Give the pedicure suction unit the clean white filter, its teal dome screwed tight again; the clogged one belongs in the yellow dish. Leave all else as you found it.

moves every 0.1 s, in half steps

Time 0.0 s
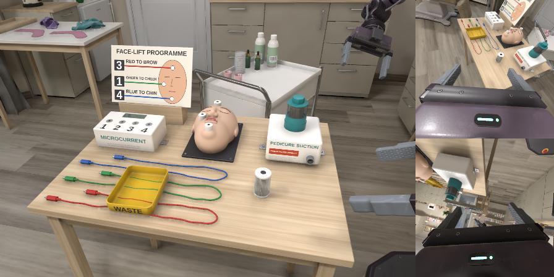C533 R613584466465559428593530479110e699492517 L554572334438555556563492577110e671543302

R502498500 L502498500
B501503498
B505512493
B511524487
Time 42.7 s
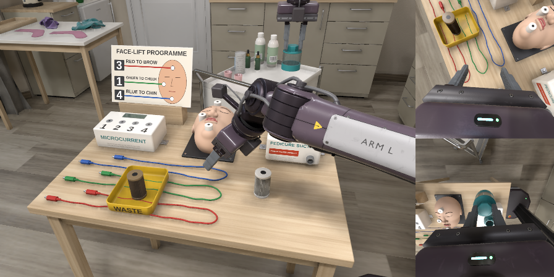C533 R563571483500600500599500485032e630465469 L505606393459584535565500576075e583556306

L590518501500504498500e531490462
L584520501e525486461
L577522498e517484462
L571522497e510484468
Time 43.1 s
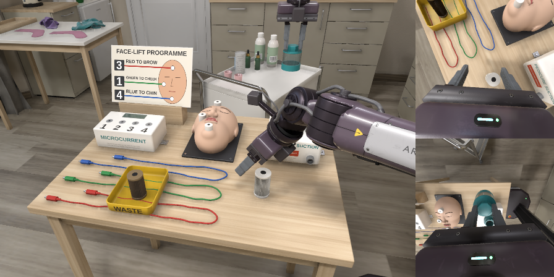C533 R563571483500600500599500485032e630465469 L522611392460585535566500575075e590553297

L557520497e504488477
L543518500e500492488
L529514501e499496494
L516508499e498498500
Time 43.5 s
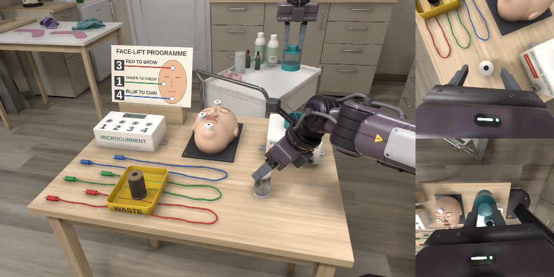C533 R563571483500600500599500485032e630465469 L530614392460585535566500575075e590550292

L508502499e498502502
Le499504504
hold
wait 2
L502500500
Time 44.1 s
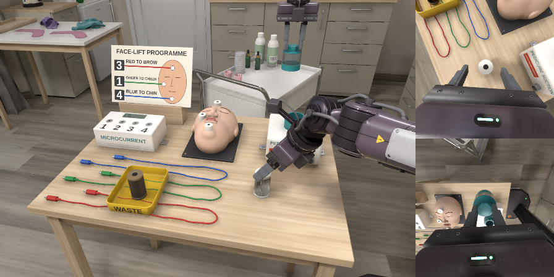C533 R563571483500600500599500485032e630465469 L531615392460585535566500575075e590550292

L500500500
L500500502
hold
hold
hold
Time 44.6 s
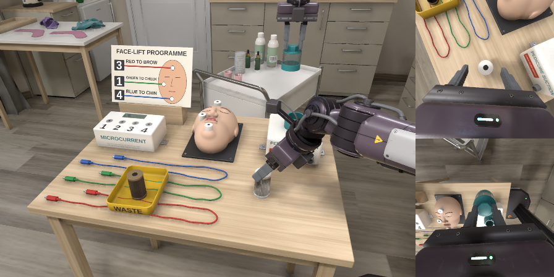C533 R563571483500600500599500485032e630465469 L531615392460585535566500575075e590550292

L502500500500500502489
L500504500
L498508502500500500500
L499508504
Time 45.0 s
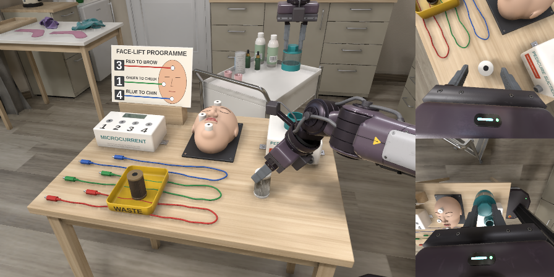C533 R563571483500600500599500485032e630465469 L530616393460585535566500575070e589551293

L500508502
L500508502
L500508502
L500508502
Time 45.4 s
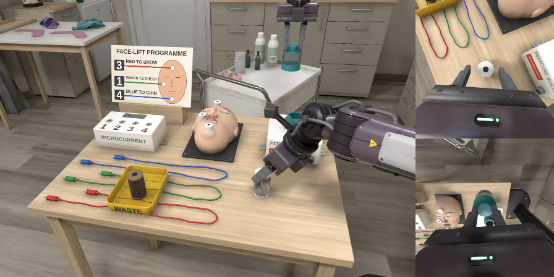C533 R563571483500600500599500485032e630465469 L530619393460585535566500575064e589551294

L498508502
L499506504
L501506504
L500508502
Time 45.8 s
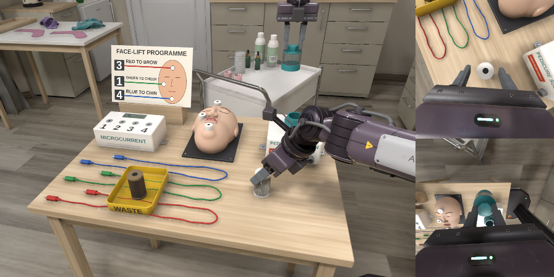C533 R563571483500600500599500485032e630465469 L529621394460585535566500575064e588552295

L498508502
L499508504
L501508504
L500508502
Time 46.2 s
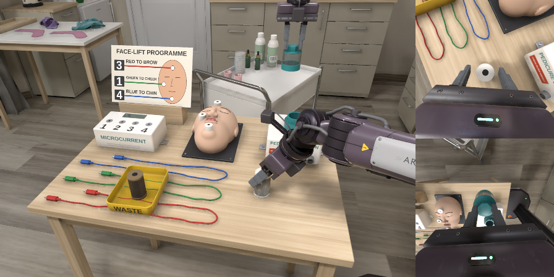C533 R563571483500600500599500485032e630465469 L528623395460585535566500575064e588552296

L500508502
L498508502e503506514
hold
L500500500
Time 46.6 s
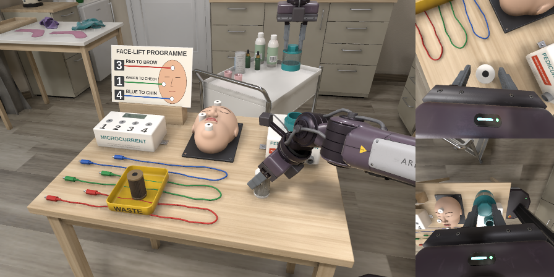C533 R563571483500600500599500485032e630465469 L528624396460585535566500575064e588553297

hold
L502498500500500500460
L504498499500500500460
L502498500500500500460
hold
L502498500500500500460
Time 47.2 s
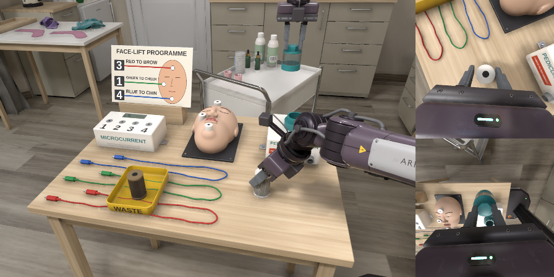C533 R563571483500600500599500485032e630465469 L527624396460585535566500575040e588553298

L504498499500500500460
L504498499500500502490
L502498500500500502490
L502498500500500500490
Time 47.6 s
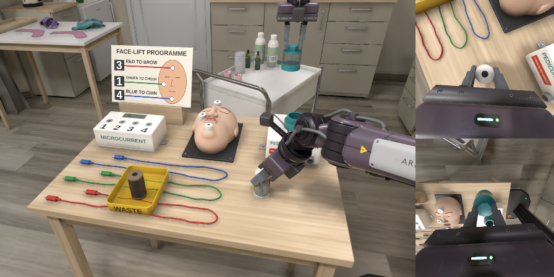C533 R563571483500600500599500485032e630465469 L528624396460584535566500575038e588553297

hold
hold
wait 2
L502492500
L502482500
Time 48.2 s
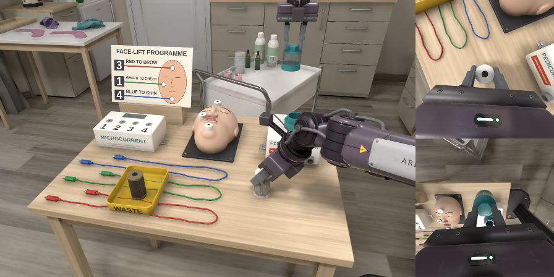C533 R563571483500600500599500485032e630465469 L528624396460585535566500575038e588553297

L505466503
L510450510
L519434523e502506510
L525422534e501510518
